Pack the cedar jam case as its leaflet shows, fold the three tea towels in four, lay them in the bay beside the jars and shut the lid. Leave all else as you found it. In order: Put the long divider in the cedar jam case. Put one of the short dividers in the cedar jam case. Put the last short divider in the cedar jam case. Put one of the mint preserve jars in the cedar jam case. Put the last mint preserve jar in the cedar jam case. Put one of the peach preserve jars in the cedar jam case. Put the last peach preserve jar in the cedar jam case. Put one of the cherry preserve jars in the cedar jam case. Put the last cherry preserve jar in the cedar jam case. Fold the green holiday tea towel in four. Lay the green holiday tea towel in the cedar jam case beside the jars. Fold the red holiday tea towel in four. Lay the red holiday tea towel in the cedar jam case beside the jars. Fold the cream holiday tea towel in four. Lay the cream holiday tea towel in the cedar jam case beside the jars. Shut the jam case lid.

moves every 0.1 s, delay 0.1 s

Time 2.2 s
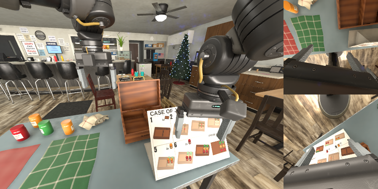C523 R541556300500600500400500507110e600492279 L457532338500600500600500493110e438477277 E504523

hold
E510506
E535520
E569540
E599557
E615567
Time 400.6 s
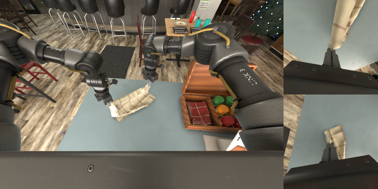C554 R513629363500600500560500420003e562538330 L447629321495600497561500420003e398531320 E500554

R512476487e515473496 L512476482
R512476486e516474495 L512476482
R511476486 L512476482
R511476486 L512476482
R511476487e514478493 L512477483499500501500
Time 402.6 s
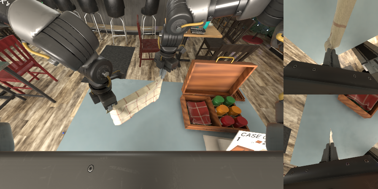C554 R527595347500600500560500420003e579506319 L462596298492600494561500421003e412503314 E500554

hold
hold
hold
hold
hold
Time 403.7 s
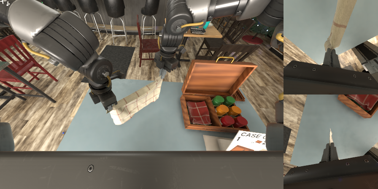C554 R527595347500600500560500420003e579507319 L462596298492600494561500421003e412503314 E500554

R496509507 L495509506
R494513510 L492513509
R492517513 L490516511
R491519515 L488519513
R490520516501500500500 L487519515501501500500e492514503
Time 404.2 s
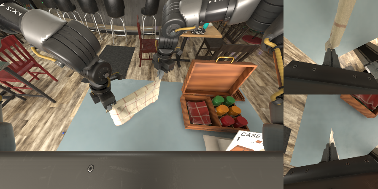C554 R524601351500600499560500420003e574512323 L459602302492600494561500421003e408510316 E500554

R489520516 L487519515e493508501
R488519517502500501500 L487518516502500500500e494504499
R488518517 L487518516e493508500
R488518517502500501500 L487518517502500500500
R487518517502500501500 L487518517502500500500
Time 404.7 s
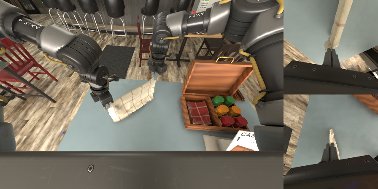C554 R518611360499600501560501420003e565520326 L452612310492600496560501420003e403515317 E500554

R487518518 L487518517502500501500
R488518518502500501500 L487518517502500501500
R488518517 L487517517503500500500
R488517516502500501500 L487517516503500500500
R488516515502500501500 L488516515503500501500
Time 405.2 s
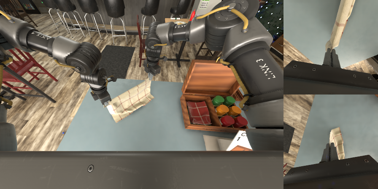C554 R511620369497600503561504420003e556529328 L445621319492600499560504420003e398523318 E500554

R488516515503500502500 L488516515503500501500
R490516515503500502500 L489515515503500501500
R491515515503500502500 L490515515503500502500
R490515515503500502500 L490515514504500502500
R489515515504500502500 L489515514504501502500
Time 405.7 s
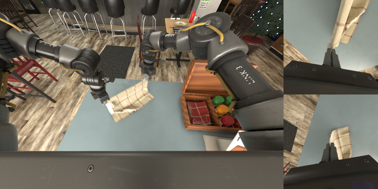C554 R506628376494600507560509421003e549537329 L440630327490599504560510421003e396530319 E500554

R489515514504501502500 L488515514504501501500
R489515514503500502500 L489515514503500501500
R491513513503500502500 L490513512503500501500
R492511511 L492511511503500501500
R495508508502500501500 L495508507
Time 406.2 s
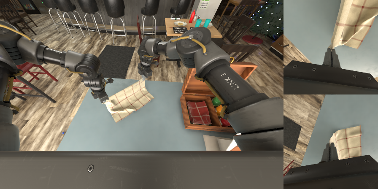C554 R501636383491599512560515421003e543545328 L434637333488599510559515421003e393535318 E500554

R496505505502500501500 L497504505501500501500
L498501502
R500500501
hold
hold
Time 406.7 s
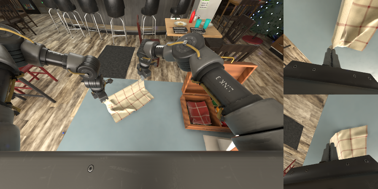C554 R499638385490599514560517421003e541547328 L433639335487598511559517421003e393537319 E500554

L500500500
hold
R501500499 L501500499
R503501497499500499500 L502501497500500499500
R505503495 L505503495499500499500
R507505492498500498500 L507505491498500498500
R510507488497500498500 L511507488497500497500
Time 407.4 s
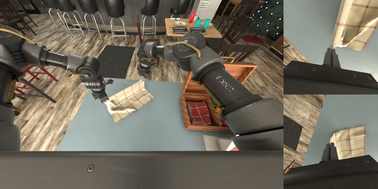C554 R501639383491599512560515421003e543547328 L435640334488599510559515421003e394538319 E500554

R512509485495500497500 L513509486496500496500
R514510484495500496500 L515510485495500496500
R514511484495500496500 L514511484495500496500
R513512484494500496500 L514511485495500496500
R513512485494500496500 L513511485494500495500
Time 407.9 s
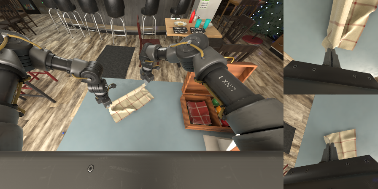C554 R507644376497600504560504420003e545548329 L442645326495600502560505420003e395543320 E500554

R513512485494500495500 L513511486494500495500
R513512486494500495500e496515500 L512512487494500495500
R511513487494500495500e494518497 L512512487495500495500
R510514488494500496500 L511512488495500495500
R509513489494500496500 L509512489495500495500
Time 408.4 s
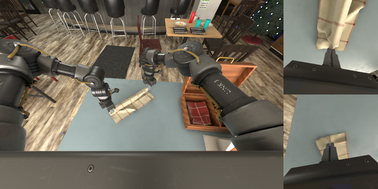C554 R514652368506600492560490421003e543555328 L449652319505600491560490421003e394550320 E500554

R508512489495500496500 L507511490495500495500
R507512490495500496500 L506511491496499496500
R506511492496500496500 L506510492497499496500
R505508494497500497500 L505508493497500497500
R503506495498500498500 L503505495498500498500
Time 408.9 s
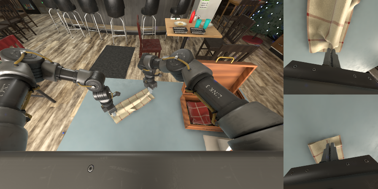C554 R517656364511598485559482422002e538561326 L451657315511598485560482422003e393556319 E500554

R502504497 L503503497499500498500
R501501498499500500500
hold
hold
R500501500 L500502500
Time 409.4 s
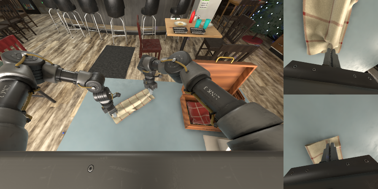C554 R517657364512598484559480422002e538562326 L452658315513598485559480422003e392557319 E500554

R501503500 L500503499
R501506499 L500506499
R501508499 L501508499
R501509498 L501509498
R501509498 L501508498
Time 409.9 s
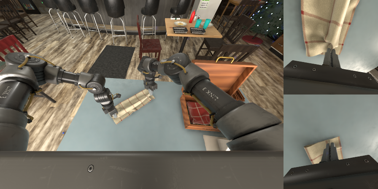C554 R518661363512598484559480422002e537564326 L452661314512598485559480422003e393560319 E500554

R501507499 L501506498
R501504499 L501505499
R500502499
hold
hold
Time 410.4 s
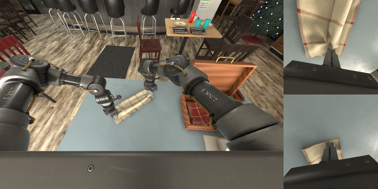C554 R518662363512598484559480422003e537565325 L453663314513598485559480422003e393561319 E500554

hold
R500501499500500500510 L500500499500500500504
R501501499500500500507 L501500499500500500507
R502501499 L501500498
R502500498500500500505 L502499498500500500510
R502499497 L502499498
R502499497500500500514 L502499498500500500507
